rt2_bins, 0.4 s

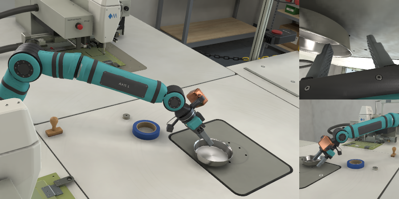R 1000 110 35, 69 2 -73, -36 87 -33, 60. Camera 886 -1216 906, -9 87 -48, 98 16 11

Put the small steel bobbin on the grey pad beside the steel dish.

0 72 135 156 136 131 128 116
